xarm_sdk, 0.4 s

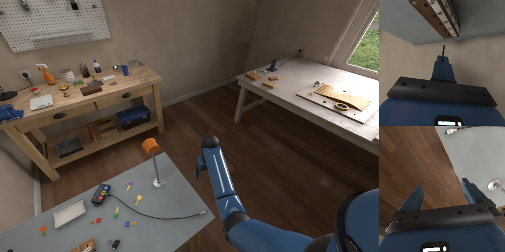R 563 -244 152, 0 0 -100, 0 100 0, 94. L 306 767 112, 27 73 -62, -94 33 -2, 3. Base. Camera 111 -23 900, 73 -21 -65, -28 -96 0
right.set_servo_cartesian([563.5, -243.7, 151.9, -180.0, 0.0, 180.0])
right.set_gripper_position(850)
left.set_servo_cartesian([306.1, 766.6, 112.4, -178.2, 51.3, -108.1])
left.set_gripper_position(27)
base.move(0.0, 0.0, 0.0)

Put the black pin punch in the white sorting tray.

right.set_servo_cartesian([563.7, -244.1, 151.6, -180.0, 0.0, 180.0])
left.set_servo_cartesian([344.8, 726.7, 121.7, -168.5, 42.6, -90.7])
left.set_gripper_position(2)
base.move(0.1, 0.0, 0.0)
